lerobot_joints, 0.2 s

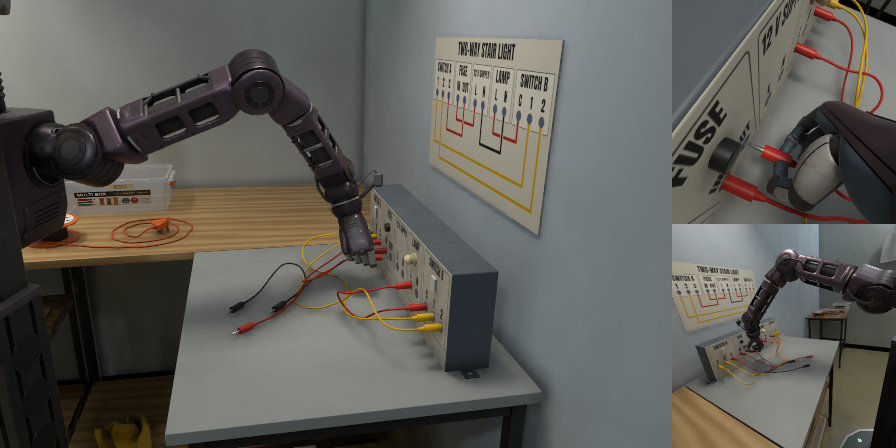R joints -24 121 -36 87 -73 42 -12, 296 -631 858, 47 -24 -85, -87 -26 -41, 2, tips 14 28 90, 16 48 92, 6 37 53, -8 35 47, -18 35 43. Torso joints 601. Base. Camera -782 -731 1309, 93 15 -32, 16 -99 0
{"j1.pos": -24.3, "j2.pos": 120.5, "j3.pos": -35.8, "j4.pos": 87.0, "j5.pos": -72.6, "j6.pos": 41.6, "j7.pos": -11.7, "grip.pos": 2, "thumb_x.pos": 14.3, "thumb_y.pos": 28.4, "thumb_z.pos": 90.1, "index_x.pos": 15.6, "index_y.pos": 47.8, "index_z.pos": 91.5, "middle_x.pos": 5.7, "middle_y.pos": 37.4, "middle_z.pos": 53.2, "ring_x.pos": -8.0, "ring_y.pos": 35.3, "ring_z.pos": 47.1, "little_x.pos": -18.4, "little_y.pos": 35.3, "little_z.pos": 42.8, "t1.pos": 601.3, "forward.pos": 0.0, "left.pos": 0.0, "turn_left.pos": 0.0}

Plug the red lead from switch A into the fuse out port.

{"j1.pos": -24.9, "j2.pos": 119.9, "j3.pos": -35.0, "j4.pos": 85.3, "j5.pos": -72.6, "j6.pos": 42.1, "j7.pos": -12.5, "grip.pos": 0, "thumb_x.pos": 16.8, "thumb_y.pos": 44.5, "thumb_z.pos": 81.4, "index_x.pos": 18.6, "index_y.pos": 32.6, "index_z.pos": 81.7, "middle_x.pos": 5.7, "middle_y.pos": 37.5, "middle_z.pos": 53.2, "ring_x.pos": -8.1, "ring_y.pos": 35.4, "ring_z.pos": 46.8, "little_x.pos": -18.1, "little_y.pos": 35.4, "little_z.pos": 42.9, "t1.pos": 601.3, "forward.pos": 0.1, "left.pos": -0.1, "turn_left.pos": 0.0}
